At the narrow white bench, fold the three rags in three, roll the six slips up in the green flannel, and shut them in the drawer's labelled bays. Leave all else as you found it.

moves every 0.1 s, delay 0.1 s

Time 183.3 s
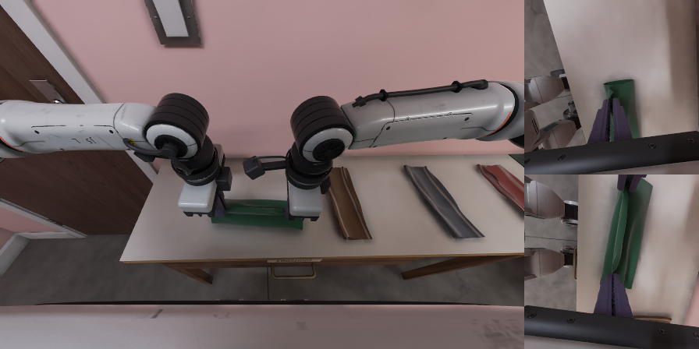C552 R518602296500600508504492600002e592530297 L475602298500600508504492600007e400536293 E500552

R500505490501500500500 L499505490
R500501497 L500501497
L500500500
hold
hold
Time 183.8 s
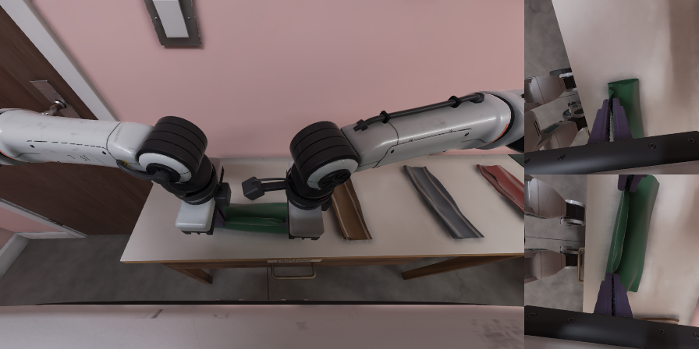C552 R518603292500600510504490599002e592531297 L475603294500600510504490599007e400537293 E500552

hold
R500503497501500500500 L500503497502500500500
R499506494502500500500 L500506494
R499507492503500500500 L500507492502500500500
R500507492503500500500 L500507492503500500500
R500507493 L500507492
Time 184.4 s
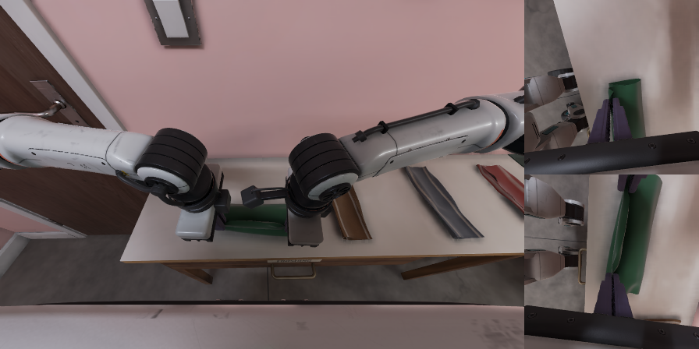C552 R517606289500599513504487599002e590532298 L475606292500599513504487599007e400538293 E500552

R500507493502500501500 L500507492502500500500
R500509492 L500509493
R500511492501500500500 L500511492501500501500
R499512492501500499500 L499512492501500501500
R500512492501500500500 L499512493501500500500
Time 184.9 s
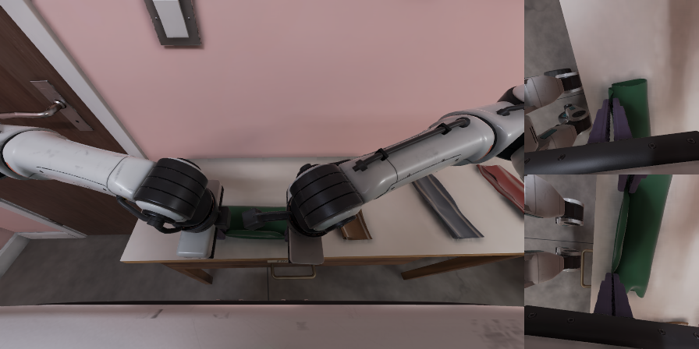C552 R517611285500599516504484599002e588536299 L475611287499599516504484599007e402542293 E500552

R500507495 L499507496
L500502498
hold
hold
R500503502497500499500 L500503501497500500500
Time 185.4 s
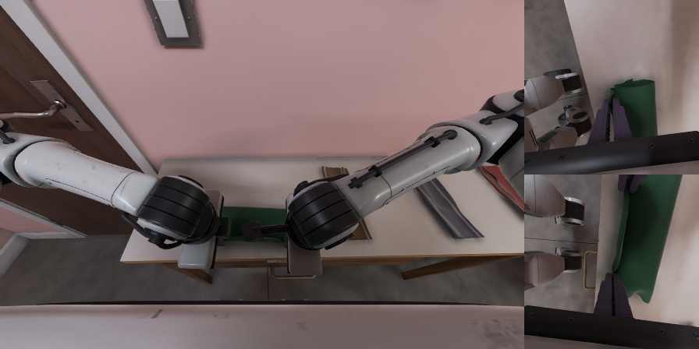C552 R517613284499599517504483598002e587537299 L474613286499599517504483599007e402543293 E500552

R500506503494500499500 L500506503494500500500
R500507503492500500500 L500507504492500500500
R501506504493500501500 L500506503492500500500
R500504503496500501500 L501504502
hold
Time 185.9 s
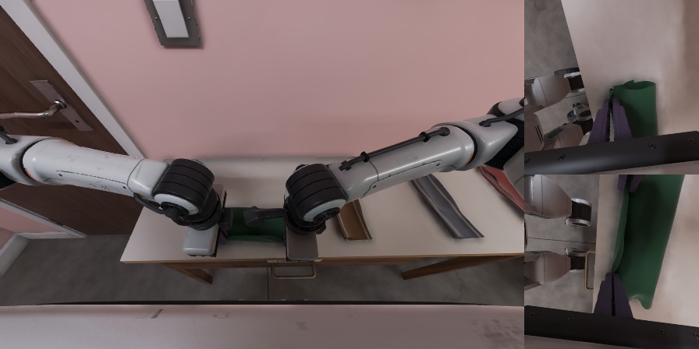C552 R517616285499600506504494600002e590539298 L474616287499600505504495600007e400544292 E500552

hold
hold
hold
R500500500500500499532 L500500500500500500527
hold
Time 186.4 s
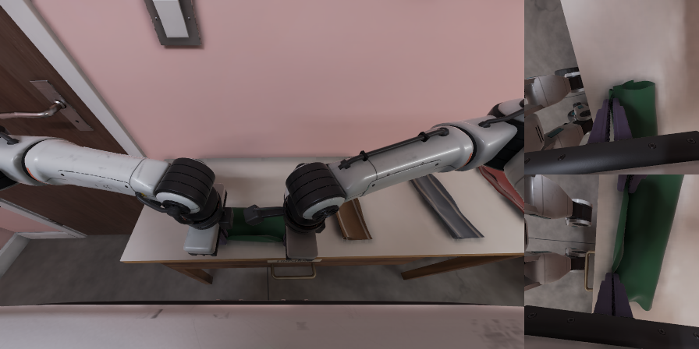C552 R517616285500600506504495600002e590539298 L475616287499600505504495600007e400544292 E500552

hold
hold
hold
hold
R500500499498500500500 L500500500498500500500
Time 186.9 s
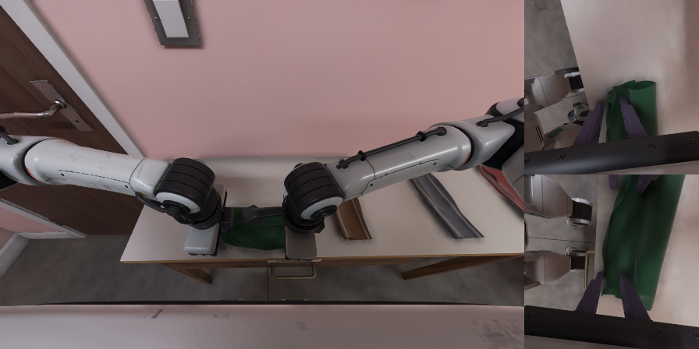C552 R517616285500600506504494600034e590539298 L475616287499600505504495600034e400544292 E500552

R500501498495500501500 L500501499495500500500
R500501493494500500500e503498500 L499501493494500499500
R500501485493500500500 L499501485493500499500e497500498
R499501481494500500500 L499500481494500500500
R500501483495500500500 L500500483496500500500
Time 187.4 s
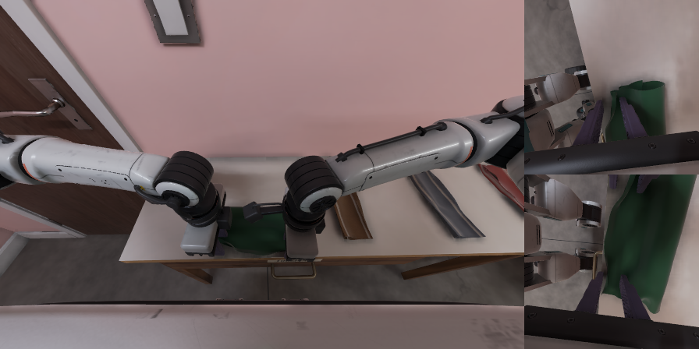C552 R517617280500600495504505600034e590539298 L474616282500600495504505600034e400544292 E500552

R500501485496500500500 L500501485496500500500
R499500487497500500500 L499500486496500500500
R499497489497500500500 L499497489
R500493493 L500493494499500500500
R500489497 L500489497
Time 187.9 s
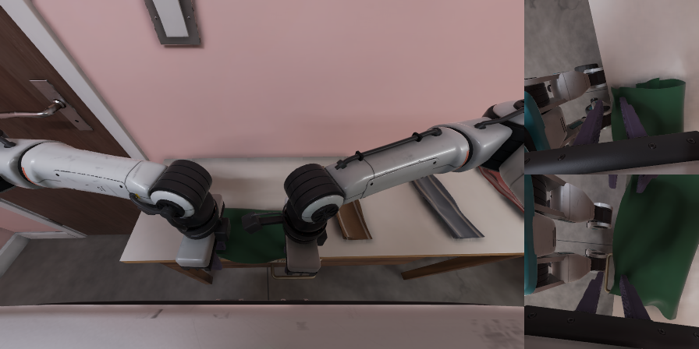C552 R517616273500599489504511599034e590540298 L474616275500599490504510599034e399545291 E500552

R500488498 L500488498
R500487500 L500487500
R500484503501500500500 L500484503501500500500
R500482504502500500500 L500482505
R500482505502500500500 L500482505501500500500
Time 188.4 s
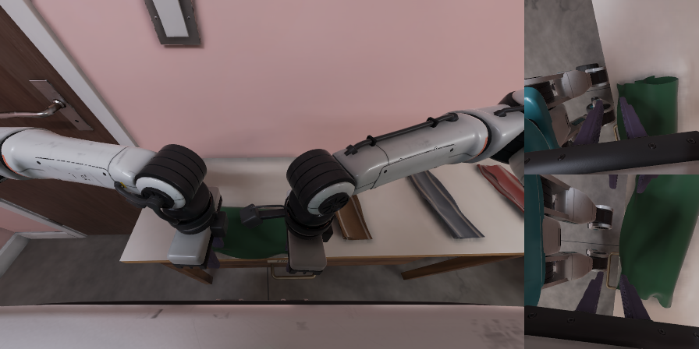C552 R517607274500600491504509600034e590534298 L474607276500600491504509599034e399540292 E500552

R500482506 L500482505502500500500
R500482505501500500500 L501482505502500500500
R501482505502500500500 L501482505502500501500
R501482505502500499500 L500482505
R500486504 L500486504501500500500
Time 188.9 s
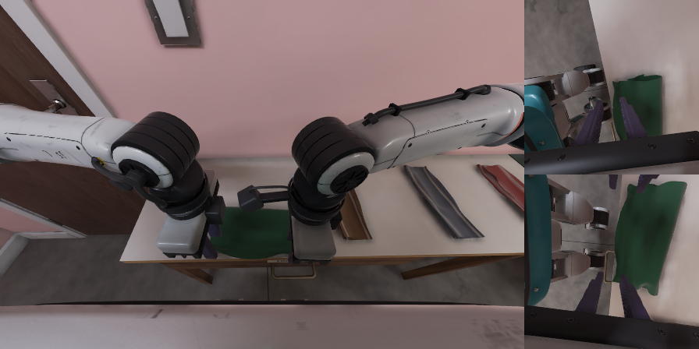C552 R517598276500600494504506600034e591530298 L474598278500600494504506600034e400535293 E500552

hold
hold
R500500500 L500500500
L500500500
R500500508501500501530 L500501508501500500530
R501502522503500501500 L501502522502500500500
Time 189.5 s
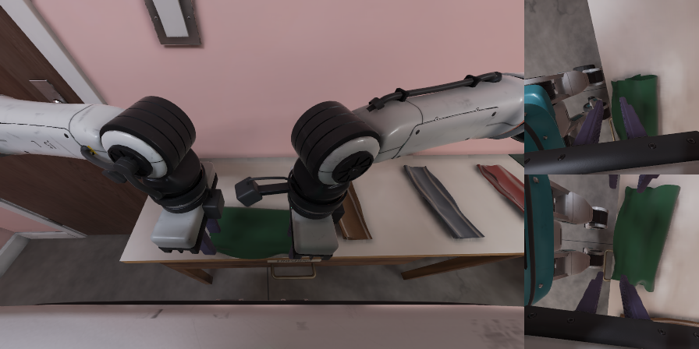C552 R517595278500600495504505600034e590527298 L474595280500600495504505600034e400533293 E500552

R502503531503500500500 L501503531503500500500
R501503534503500500500 L501503534504500500500
R501505530503500500500 L501504530
R501507523 L501507523
R501509519 L501509519501500500500e503501501
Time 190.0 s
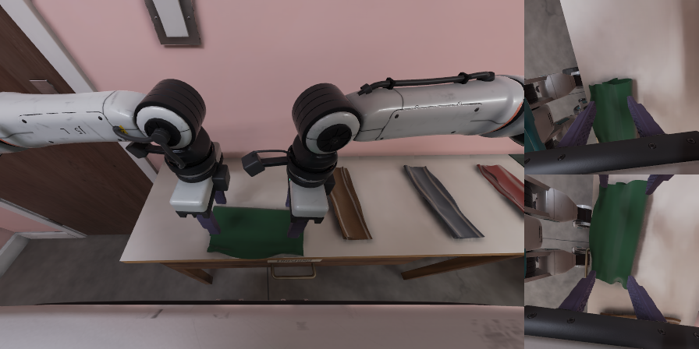C552 R518598294500600499504501600064e593529297 L475598296500600499504501600064e400535293 E500552

R501510517 L501510517
R501513513 L501513513
R500517508 L500518507
R500516503 L500516503
R500508501 L500508501
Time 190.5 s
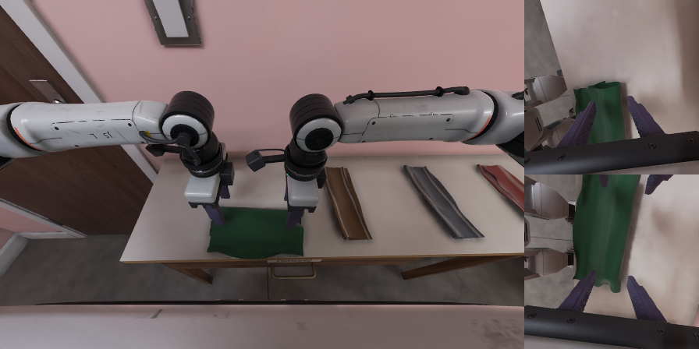C552 R518605300500600499504501600064e593534297 L475605302500600499504501600064e401538293 E500552

hold
hold
R499506498 L500505498
R499511497 L500511497
R500512497 L500512498
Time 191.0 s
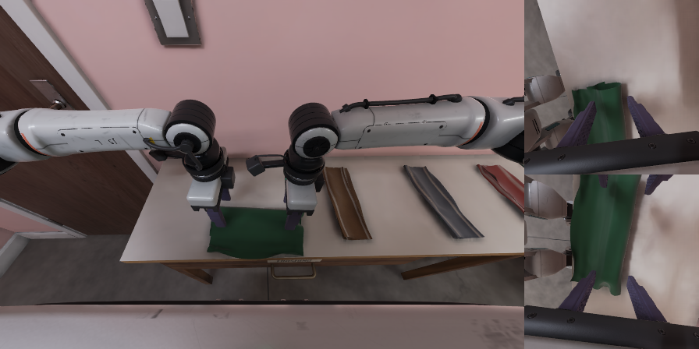C552 R518608300500600500504500600064e593535297 L475608302500600500504500600064e401540293 E500552

R500510499e500503500 L500511500
R500510500e500502500 L500510500
R500511501e500504500 L500510500
R500512500e500506500 L500512500
R500512500e500506500 L500513500
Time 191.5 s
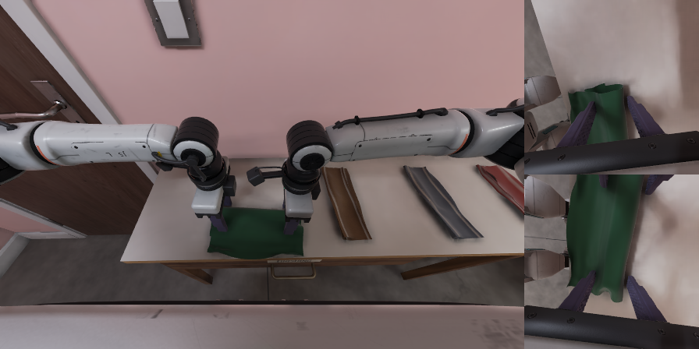C552 R518614300500600500504500600064e593538297 L475614302500600500504500600064e401543293 E500552

R500508501 L500508501
hold
L500500500
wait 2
R500500500500500500497 L500500500500500500497
hold
R500500500500500500497 L500500500500500500497
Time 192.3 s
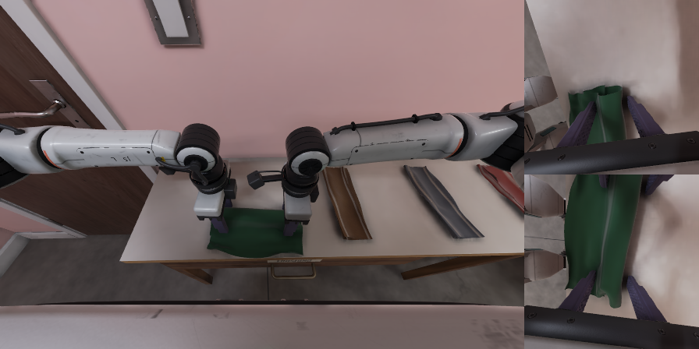C552 R518616300500600500504500600064e592539297 L475616302500600500504500600064e401544292 E500552

R500500500500500500497 L500500500500500500497
R500500500500500500497 L500500500500500500497
hold
R500500500500500500497 L500500500500500500497
R500500500500500500497
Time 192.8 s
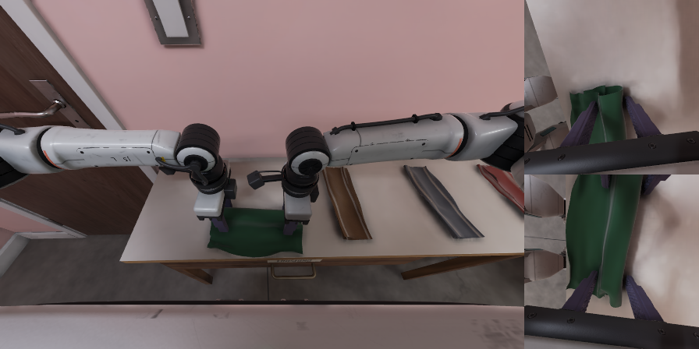C552 R518616300500600500504500600058e592539297 L475616302500600500504500600055e401544292 E500552

L500500500500500500497
R500500500500500500497
L500500500500500500497
R500500500500500500497
L500500500500500500497
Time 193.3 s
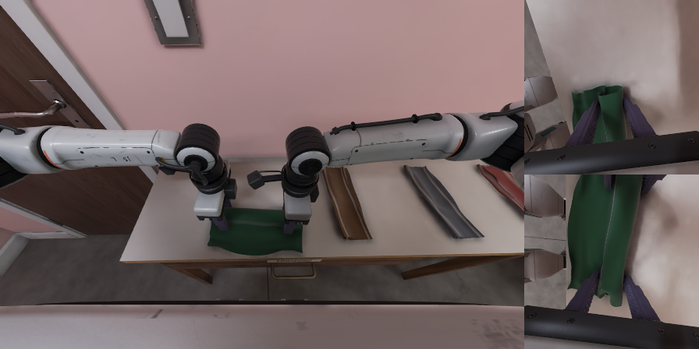C552 R518616300500600500504500600052e592539297 L475616302500600500504500600049e401544292 E500552

R500500500500500500497
L500500500500500500497
R500500500500500500497
L500500500500500500497
R500500500500500500497
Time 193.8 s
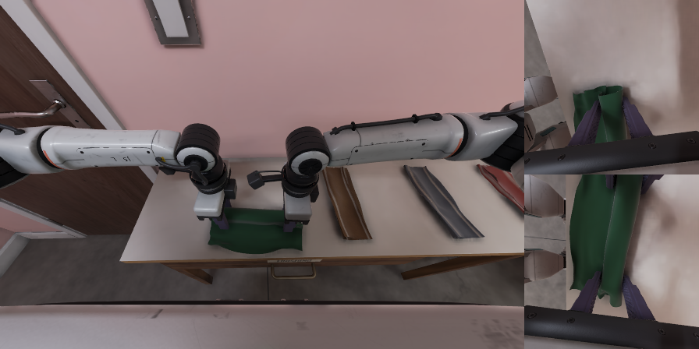C552 R518616300500600500504500600043e592539297 L475616302500600500504500600040e401544292 E500552

L500500500500500500497
R500500500500500500497
L500500500500500500497
R500500500500500500497
L500500500500500500497
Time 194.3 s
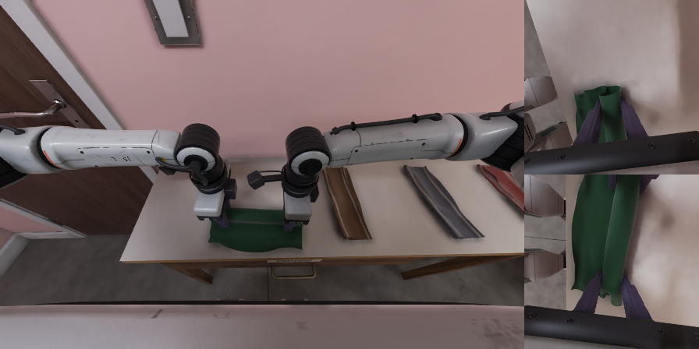C552 R518616300500600500504500600034e592539297 L475616302500600500504500600034e401544292 E500552

R500500500500500500497
L500500500500500500497
R500500500500500500497
L500500500500500500497
R500500500500500500497
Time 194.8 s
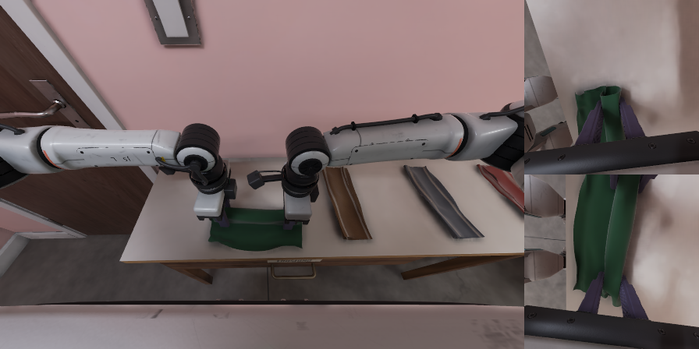C552 R518616300500600500504500600030e592539297 L475616302500600500504500600030e401544292 E500552

L500500500500500500497
R500500499500500500497 L500500500500500500497
L500500500500500500497
R500501500500500500497 L500500500500500500497
R500501500500500500497 L500500501500500500497
R501500500500500500497 L500500500500500500497
R501500500500500500497 L500500500501500500497
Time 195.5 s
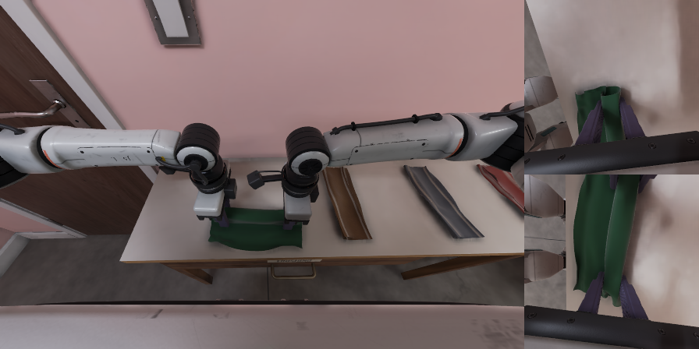C552 R518616300500600500504500600030e593539297 L475616302500600499504501600030e401544292 E500552

R500500500500500500497
R500500500500500500497
R500501500500500500497
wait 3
R500497501 L500497501
R500493502 L501493503
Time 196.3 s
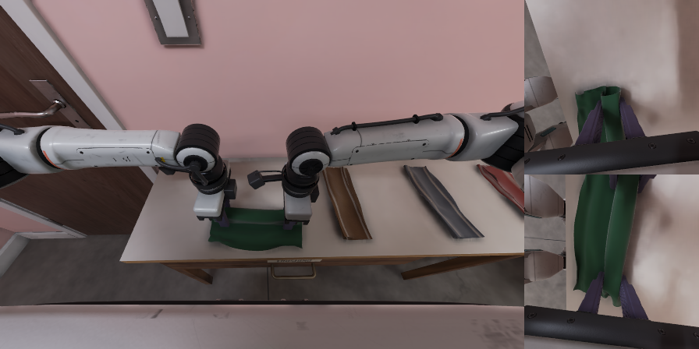C552 R518616300499600500504500600030e593539297 L475616302500600500504500600030e401543292 E500552

R501488506500500500497 L501488506
R501485509500500500497 L501485509
R500484510500500500497 L500484510500499500497
R500485510 L500485510
R500486512500500500497 L500487512
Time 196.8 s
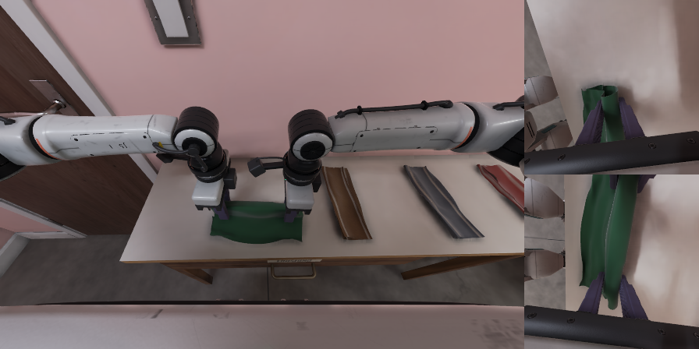C552 R518610303500600500504500600030e593536297 L475610305500600500504500600030e401541293 E500552

R500488514500500500497 L500488514
R500490514500500500497 L500489515500500500500
R501490513501500500497 L501490514
R501489513 L501490514
R501489514 L501490514
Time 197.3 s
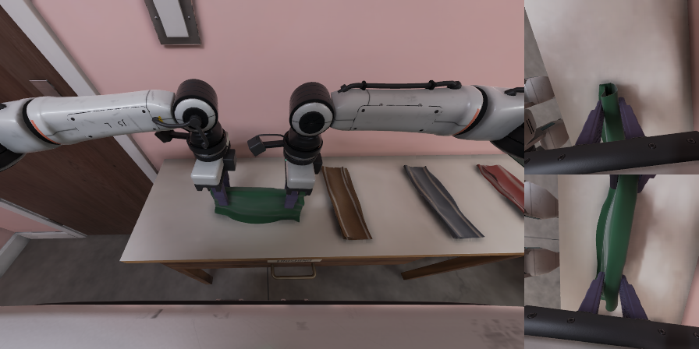C552 R518603311500600500505500600030e592532297 L476603313500600499504501600029e403537294 E500552

R501491517500499500497 L501491517
R500493519500499500497 L500492519
R500494519500500500497 L500493520
R501494518500500500497 L501494518
R501496511500500500497 L501496511
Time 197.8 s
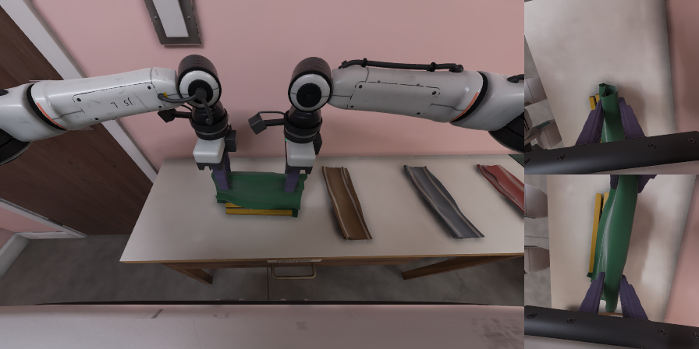C552 R519598320500600500504500600030e590530298 L476598322500600499504501600029e406535296 E500552

L500499504
hold
hold
hold
hold
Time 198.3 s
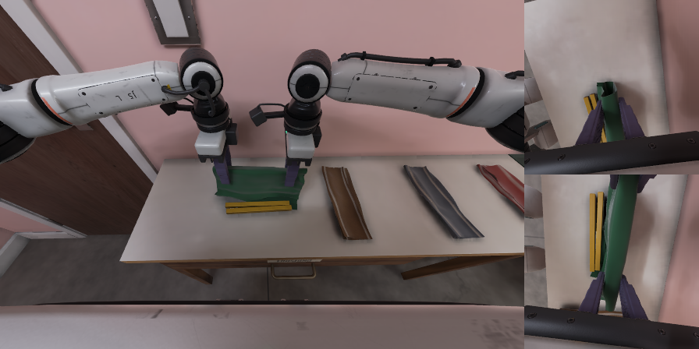C552 R519598322500600500504500600030e590530298 L476598324500600500504500600029e407534296 E500552

R500500500500500500497
hold
hold
hold
R500500500500499500497
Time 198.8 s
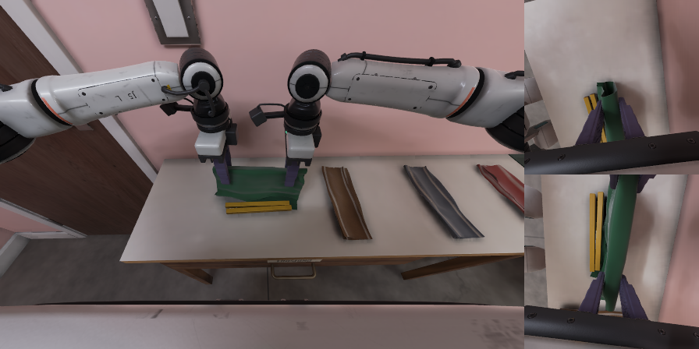C552 R519598322500600500505500600030e590530298 L476598324500600500504500600029e407535296 E500552

R500500500500499500497
R500500500500500500500
hold
hold
R500500500500500500497
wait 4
R500500500500500500497
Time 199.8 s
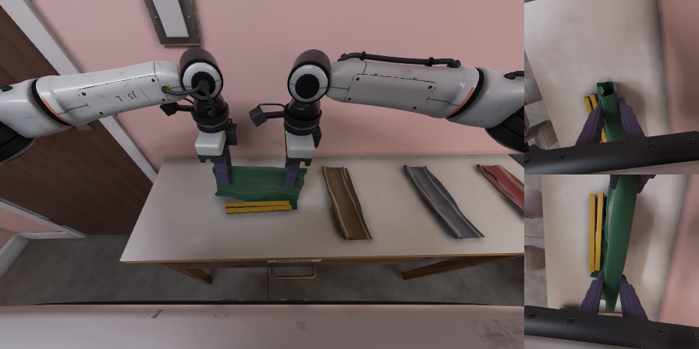C552 R519598322500600500504500600030e590530298 L476598324500600500504500600029e407535296 E500552

R500500501500500500497e499495500 L500500501
R500503506500499500500e497497501 L500503506500499500500
R500506511 L500506510
R500509513500499500500 L500509512500499500500
R500509514 L500509512
